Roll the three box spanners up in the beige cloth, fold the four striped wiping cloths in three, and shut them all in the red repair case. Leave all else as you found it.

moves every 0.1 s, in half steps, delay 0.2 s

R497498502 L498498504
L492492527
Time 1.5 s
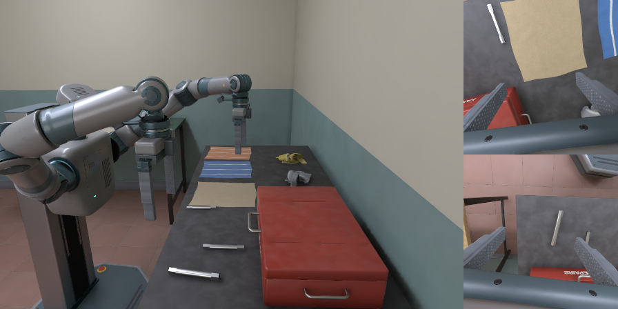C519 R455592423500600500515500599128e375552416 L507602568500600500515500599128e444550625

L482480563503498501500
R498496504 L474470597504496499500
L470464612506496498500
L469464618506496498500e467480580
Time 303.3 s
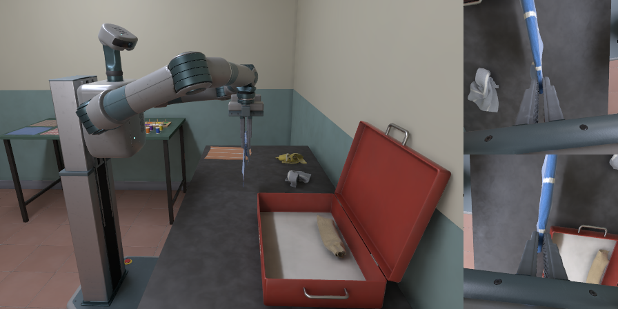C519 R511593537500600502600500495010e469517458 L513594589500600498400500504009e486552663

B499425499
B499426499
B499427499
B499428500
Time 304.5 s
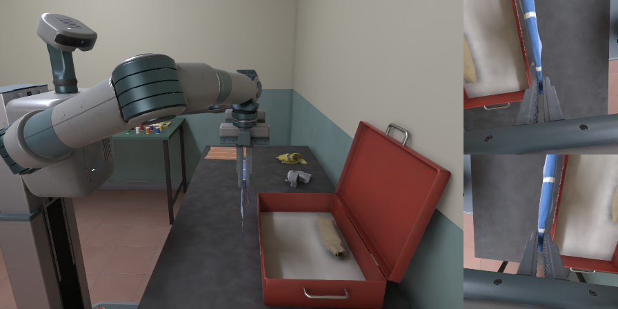C519 R506594449500600502600500495010e464517372 L509594501500600498400500505009e482552576

B499463499
B500468500
B500473500
B500479500
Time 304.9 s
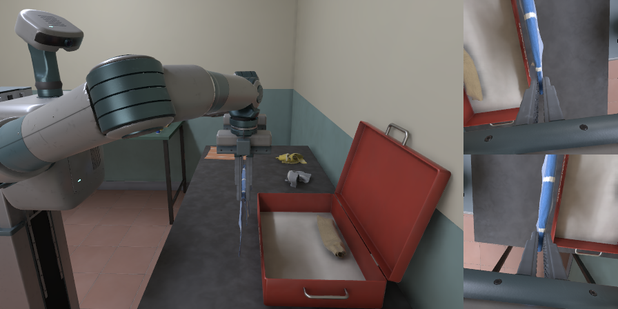C519 R505594431500600502600500495010e463517355 L508594483500600498400500505009e481552559

B500485500
B500491500
hold
hold
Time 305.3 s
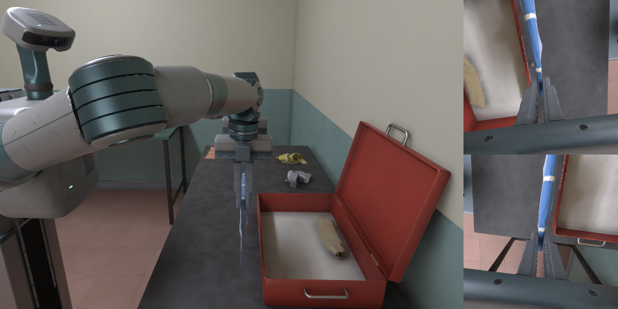C519 R505594423500600502600500495010e463517348 L508594475500600498400500505009e481552552

hold
hold
hold
hold
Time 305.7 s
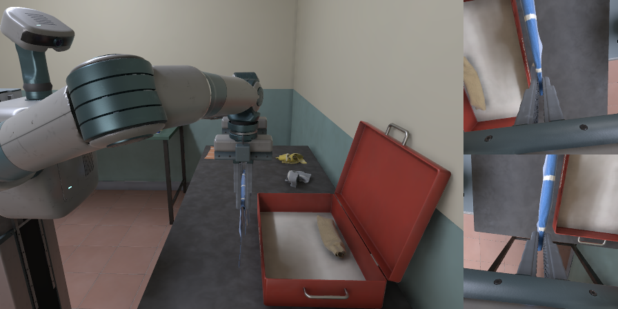C519 R505593423500600502600500495010e463517348 L507594475500600498400500505009e481552552

hold
R520490501 L520490501e501482494
R542480501 L542480501e503460486
R560474500 L560474500e502446484
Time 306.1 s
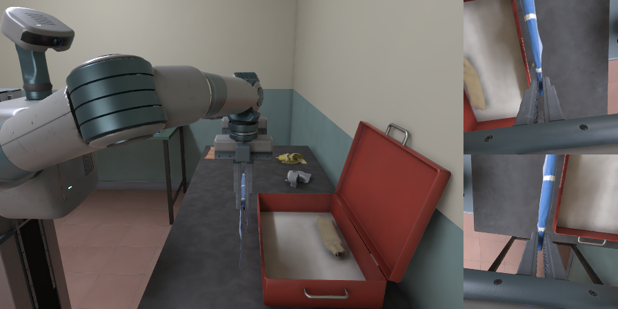C519 R505593423500600502600500495010e463517348 L508594475500600498400500505009e481552552

R565474499499498498500 L566474501e501440480
R565482499 L565482499e501446477
R564490498 L565488499e503454472
R565498497 L565496497e505470468
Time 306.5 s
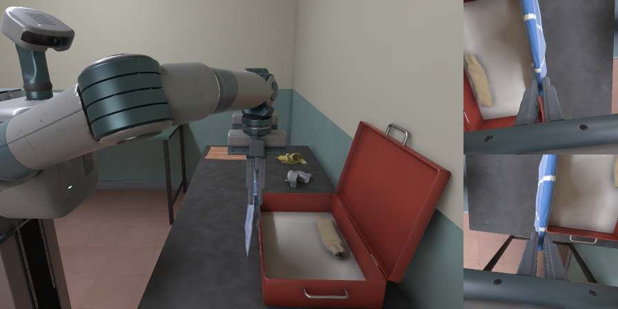C519 R515590423500600502600500495010e465517354 L518590475499600498400499505009e481542550

R565502497 L565500497e511488459
R567502496 L567500496
R563502496 L565504497
R553514496 L554514497
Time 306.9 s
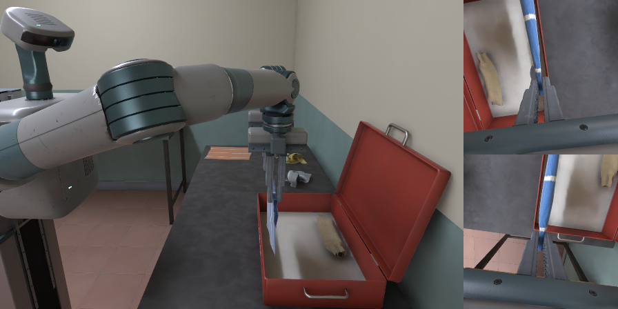C519 R527589422500600502600500496010e469520360 L529589474499600498400499505009e482538544

R541526496 L540528499
R532538498 L530538499
R530542499 L529542500
R529542497 L529542500
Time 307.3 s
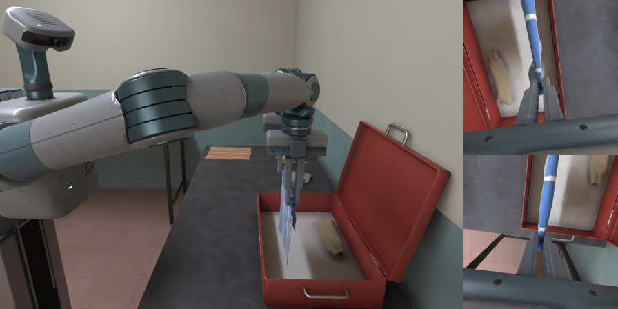C519 R537593422500600501600500496010e472524364 L539594474499600498400500505009e484540539

R528542498 L528542498
R518538498 L519538499
R509536499 L509534499
R502534499 L501532502
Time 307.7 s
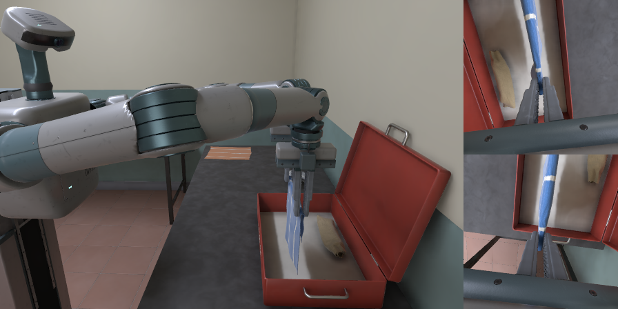C519 R541600422500600502600500496010e475529367 L544600474499600498400500505009e485544536

R497532499 L498532501
R497532499 L498532501
R500534500 L498534501
R500534500 L498534501
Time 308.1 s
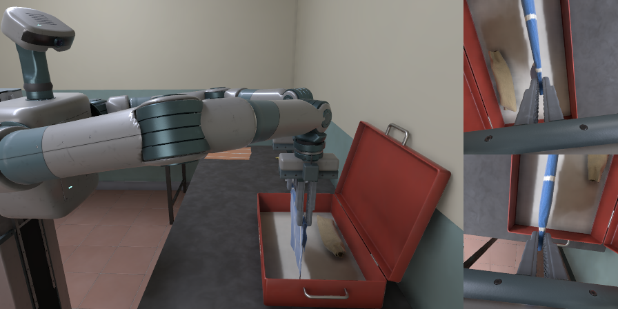C519 R542606422500600501600500496010e475532367 L545606474500600498400500505009e485547536

R499532498 L497534499
R493530500499500503500 L493530500501500502500
R486528500501500504500 L487528502501500504500
R481528501501500504500 L482528502
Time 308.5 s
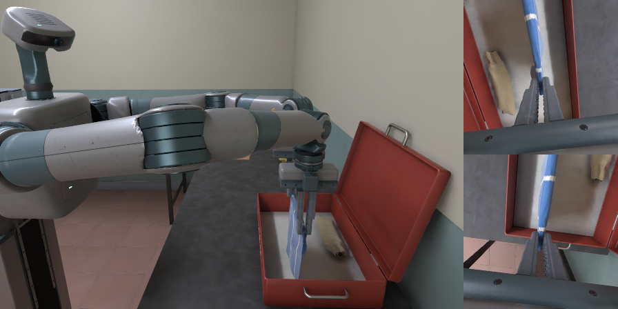C519 R543612422500600501600500496010e476535367 L545612474500600498400500505009e485551536

R479526502501500504500 L479528502499500506500
R478526500500500507500 L477526501500500507500
R477526501500500507500 L475526502501498509500
R474528501500500507500 L475528502501500509500
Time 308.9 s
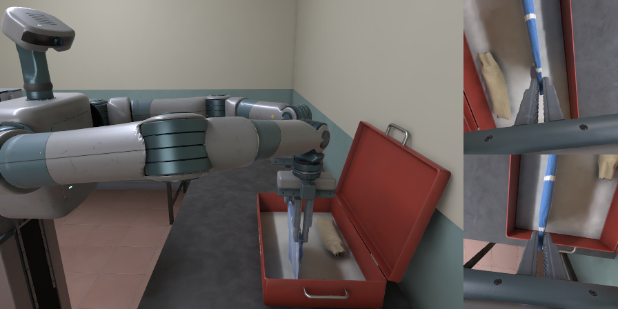C519 R540618422497600502600503496010e476538366 L542618474496600498400496505009e485554537

R474528501500500507500 L474528501500500507500
R474528501500500507500e503516505 L474526501500500507500
R474526501501500509500 L472526502500500507500
R472526502501500509500 L473526504501500509500
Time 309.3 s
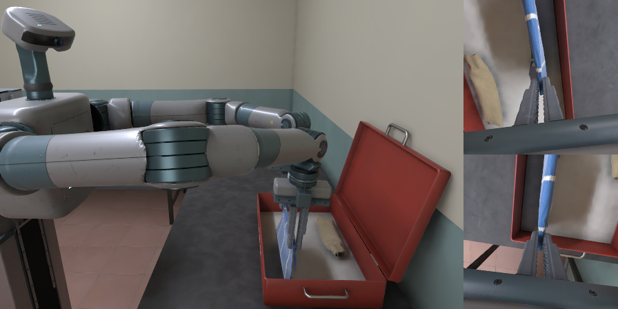C519 R536622422493600502600507496010e477541366 L539623474492600498400492505009e485557538

R472526502501500509500 L473526504501500509500
R472526502500500507500 L473526504
R473526499500500507500 L472524502500500507500
R473524499500500507500 L472524502500500507500
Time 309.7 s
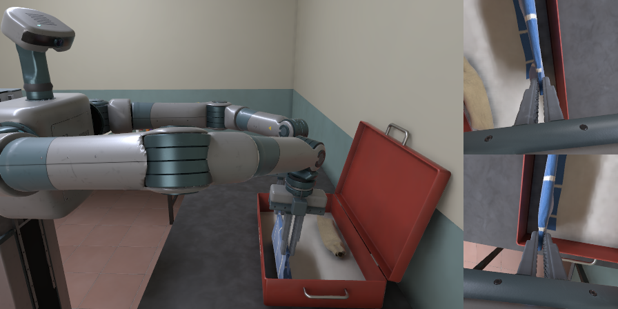C519 R532627422488599502599512496010e477543365 L534627474487599499401487505009e485560539

R474522501500500507500 L472524502501500509500
R481516501
R488508501 L488508501
L496500501
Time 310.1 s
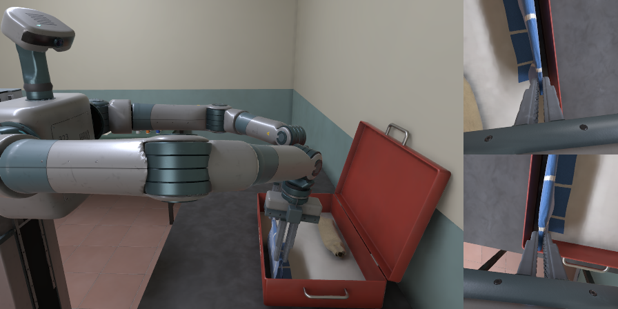C519 R528632422484599502599516496010e477546365 L530632475483599499402483505009e485563539

hold
hold
hold
hold
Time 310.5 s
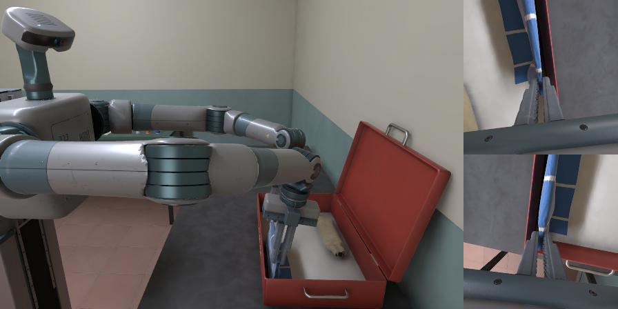C519 R527633422483599502598517496010e477546365 L529633475482598499402482505009e485563539

hold
R498498497
L497496499
hold
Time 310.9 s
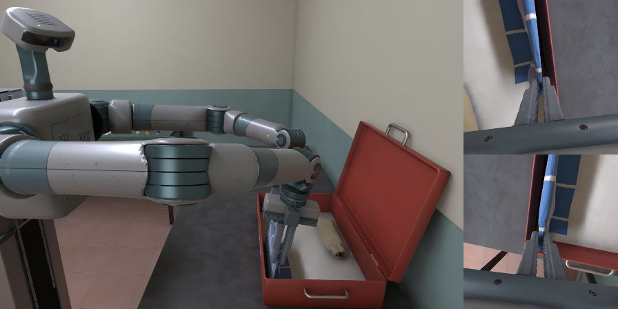C519 R527633422483599502598517496010e477546365 L530633475482598499402482505009e485563539

hold
L498498501
hold
hold
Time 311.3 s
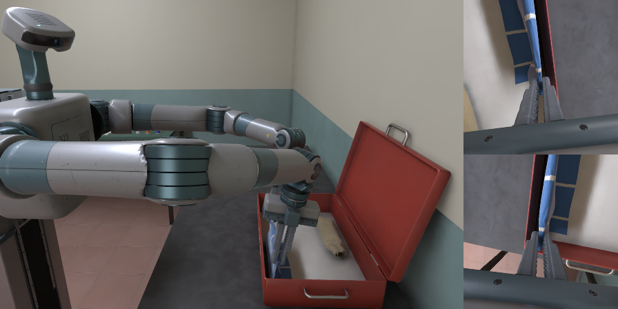C519 R527633422483599502598517496010e477546364 L529632474482598499402483505009e485563539

hold
hold
R500494500 L500494500
R517476496499500496500 L515478497499500496500
R533458492499500491500 L533458492499500491500
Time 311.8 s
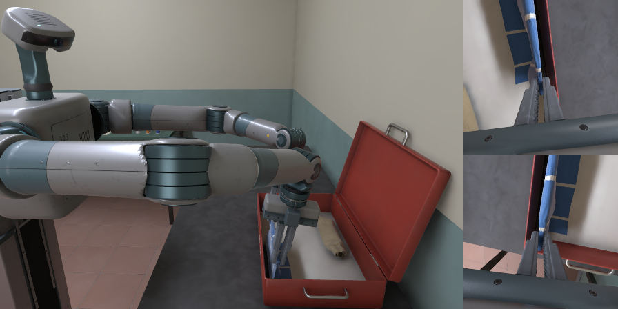C519 R527633422483599502598517496010e477546364 L530632474482598499402483505009e485563539

R545442489498500487500 L547444490500500486500
R550440488500500486500 L551440490500500486500
R549444491500500486500 L549444491500500486500
R546450493499500488500 L547448495499500488500
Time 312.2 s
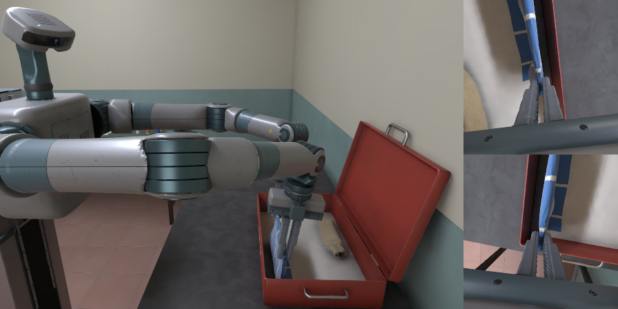C519 R533626421488599502599512496010e477542365 L535626473487599499401487504009e486558536

R544454497498500489500 L544454497499500488500
R542456498498500489500 L542456498499500488500
R542456498498500489500 L542456498499500488500
R539458497499500488500 L539458497500500490500
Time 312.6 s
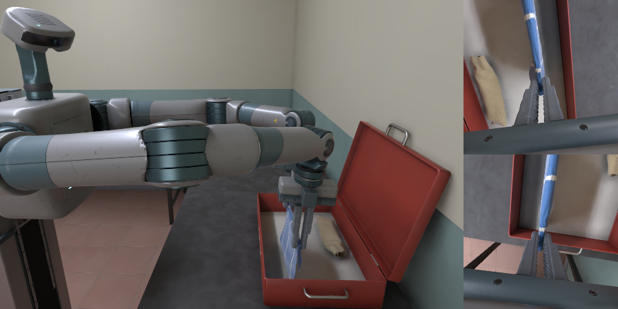C519 R541618420495600502600506496010e477538368 L544618472494600498400494505009e486553532

R528472498 L528472498500500493500
R516488499 L514490500
R504502499 L506502501
R500508500 L501508502
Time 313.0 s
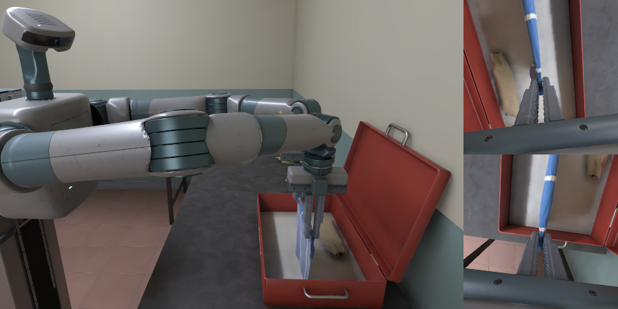C519 R548612420500600502600500496010e477537370 L550612472499600498400499505009e487550529

R493514500499502503500 L492514503501500502500
R487520499 L485520503
R481526501501500504500 L481524503501500504500
R478528500501500504500 L479528502500500507500
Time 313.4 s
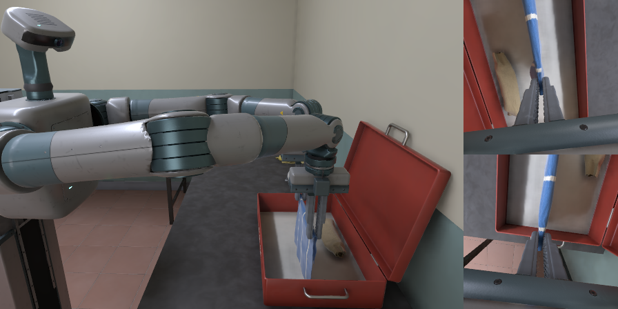C519 R548613420500600502600501495010e477538371 L551614472499600498400499505009e487551529

R474532501500500507500 L474532501501500509500
R468536500500500510500 L470536501501500509500
R464540500501500512500e506526505 L463540503500500510500
R462542501501500512500e506526505 L462542504501500512500
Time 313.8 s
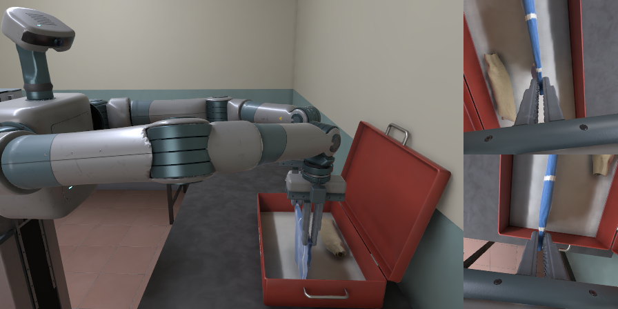C519 R545619420496600502600504495010e478541369 L547619472495600499400495504009e486555530

R461540503501500512500e505526504 L459540504501500512500
R458540502501500512500e503526501 L458540502502500513500
R457538500501500512500 L456540503501500512500
R457538500501500512500 L457538505501500512500
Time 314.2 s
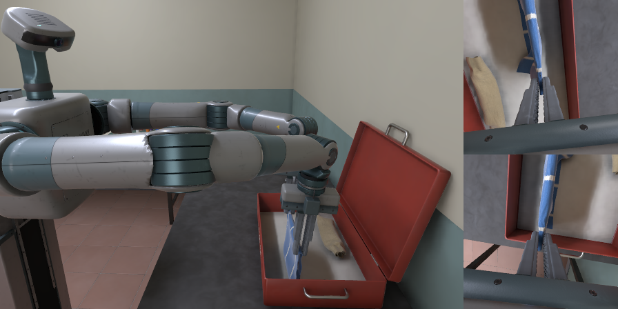C519 R539626420489599502599511495010e478544368 L541626472489599499401489504009e486559532

R458534502501500512500 L459534504501500512500
R462532501501500512500 L462532504501500512500
R465528502501500512500 L465528502501500512500
R467526501501500512500 L468526502501500512500
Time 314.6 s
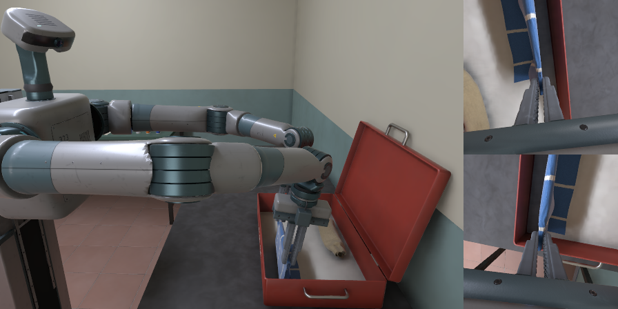C519 R532633420483598502598517495010e478548367 L534633473482598499402482504009e486564534

R477518501 L475518502
R486508500501500504500
hold
hold
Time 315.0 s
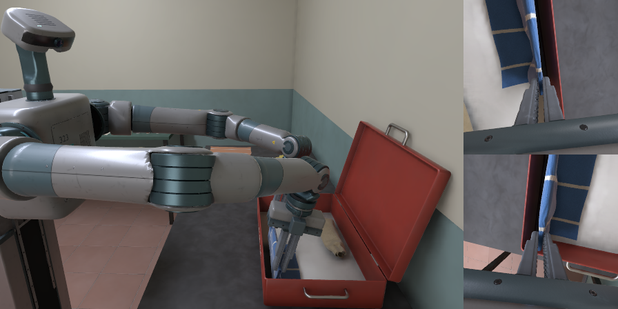C519 R527637420477597503597523496010e478551367 L530637473476597499403476504009e485567534

hold
hold
hold
R491502501499500503500 L491502501499500503500
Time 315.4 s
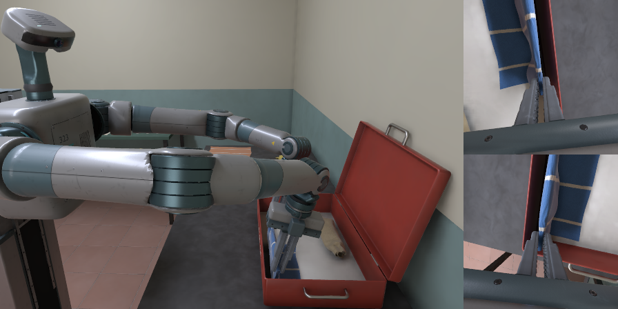C519 R527637420476597503597524496010e478551367 L529637473476597499403476504009e485567534

R486508500 L484508501501500504500
R493516500499500503500 L491516501
R506520498 L507520500
R519522499 L519522499
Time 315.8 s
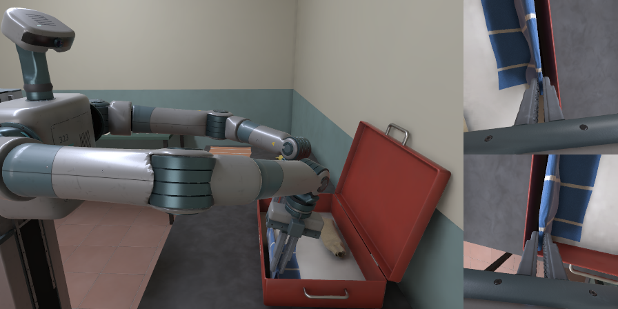C519 R526638421475597503597525496010e478552367 L528638473475597499403475504009e485568534

R525522498 L526522499
R528520498 L526522499
R526520499 L526520499
R525520498 L526520499
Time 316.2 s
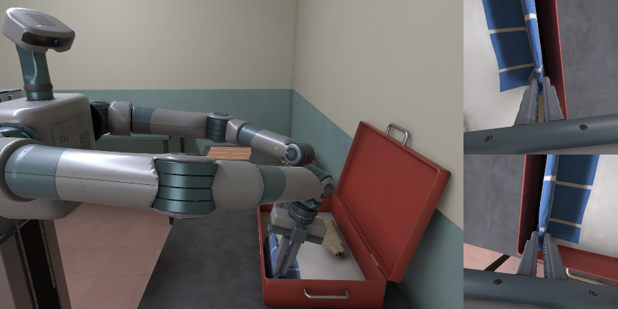C519 R529642420474597503596526496010e479555371 L532642473474596499404474504009e486570529

R527522496 L527520501
R528522498 L526522499
R528524498 L527524501
R526524499 L526526499
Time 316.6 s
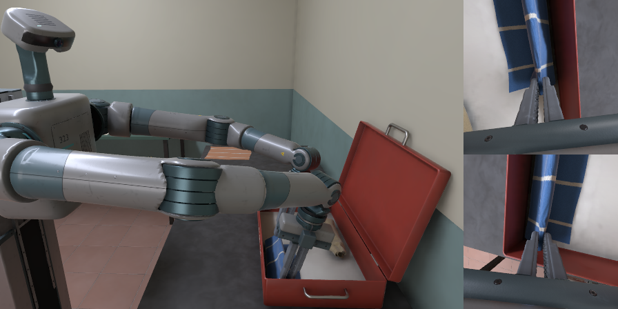C519 R534646420474597503596526496010e480560376 L537646473474596499404474504009e486571523

R525524498 L526524499
R525524498 L526524499
R525522498 L526522499
R516516499 L517514500
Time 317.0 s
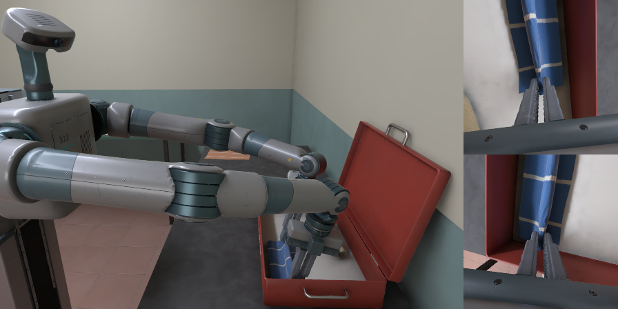C519 R539651420474597503596526496010e481564384 L542651472474596499404474504009e486573515

L506506501
hold
hold
hold
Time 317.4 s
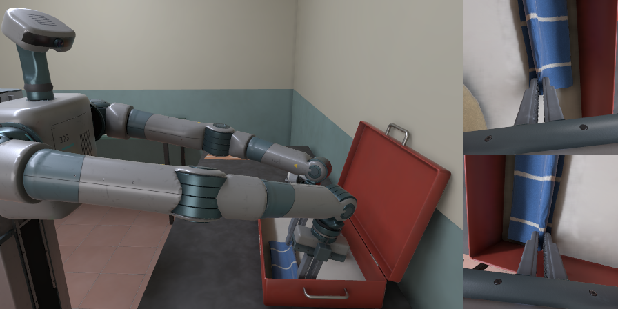C519 R543654420474597503597526495010e481567389 L545654472474597499404474504009e486574508

hold
hold
hold
R493496500 L491496501
hold
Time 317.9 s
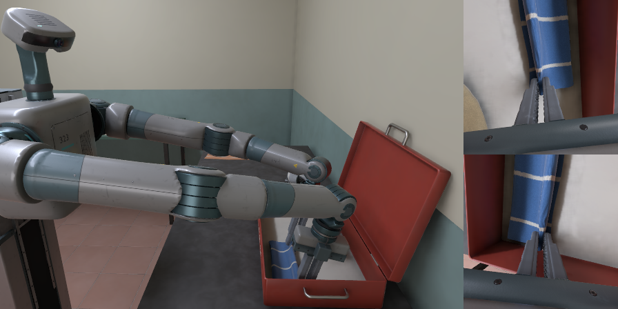C519 R543654420475597503597526496010e481567389 L545654472474597499403474504009e486574508

hold
hold
R496498498500500500507 L494498502500500500509
R497498499500500500510 L497498502499500498510
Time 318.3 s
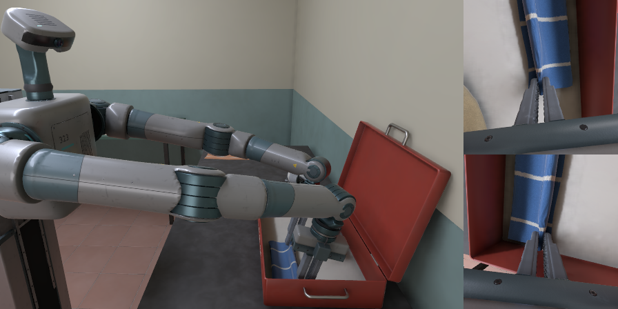C519 R542654420475597503597525496010e481567389 L545654472474597499403474504009e486574509

R497496499499500498505 L497496502499500498505
R498496501499500498504 L498496501499500498505
L497496499501502497500
R500496500501500497504 L497496499
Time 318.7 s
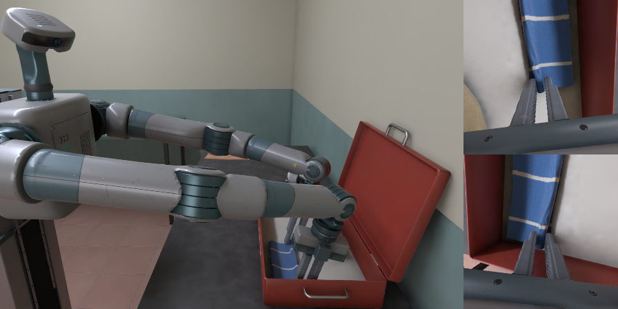C519 R543653420475597503597525495021e481567389 L545654472475597499403475504024e486574510

R504494499500500493500 L503494501501500494500
R509492499500500490500 L507492500499500491503
R513492498499500488500 L512492499499500488500
R513492498499500488503 L514492500499500488500
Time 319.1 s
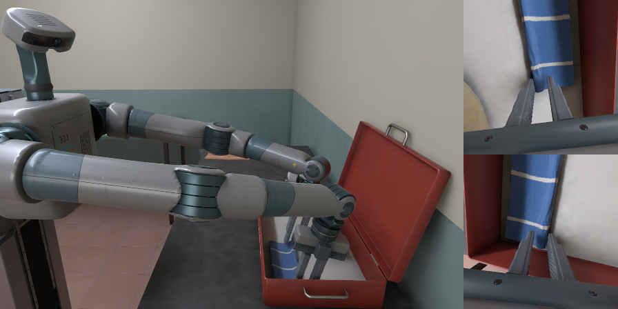C519 R544653420478597503597522495025e481566387 L546653472477597500403477505027e486573511

R514492500499500488500 L514492500499500488500
R514488500499500488500 L514486500499500488500
R509468499499500488500 L507466500498500487500
R500444500500500486500 L501444502498500487500
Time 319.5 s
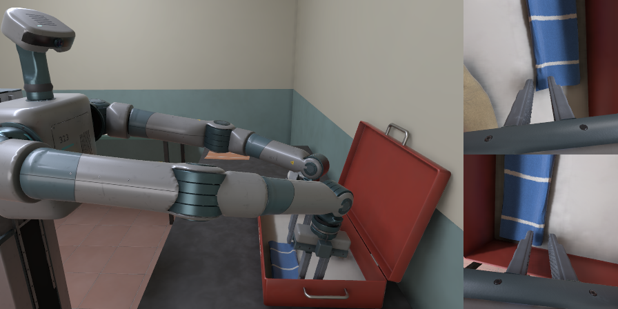C519 R547652420484599502599516495028e481564384 L549652472484599499401484505027e486572515

R494424499499500484500 L494426502497500485500
R487418502500500486514 L488418501498500487515
R472418502499500488500e485430450 L472418502498500487500
R453418503500500490520e482430442 L456418503499500488516
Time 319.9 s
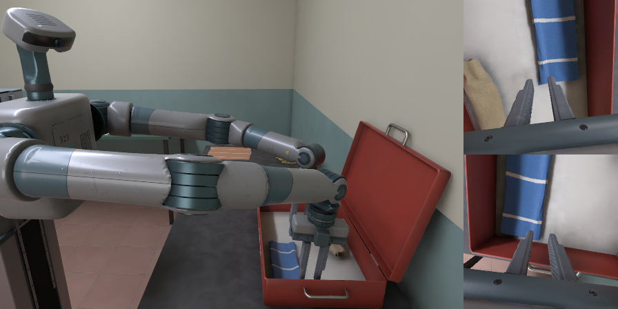C519 R547642419493600502600507496036e480554375 L549642472493600499400493505040e487566525

R441418502499500491500e476426439 L440420504499500491500
R437422504500500493500e475438445 L437422504500500493500
R453444503 L453444503
hold
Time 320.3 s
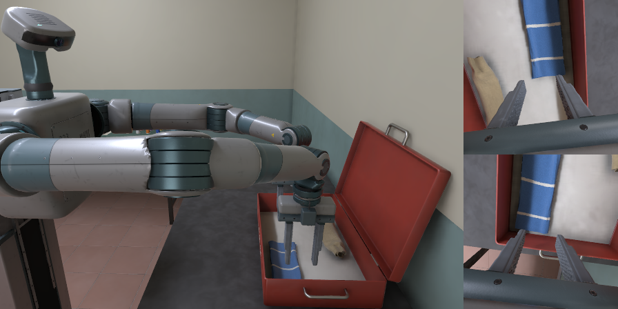C519 R539628420500600501600500495056e476541364 L541628473500600499400500505056e485559538

L491492501
hold
R498498501500500500500 L497498499
hold
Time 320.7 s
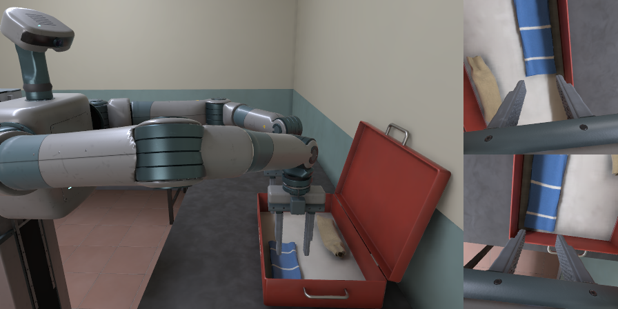C519 R536625420500600501600500495056e475538362 L539625473500600499400500505056e485557540

hold
hold
hold
R500498500 L502500499
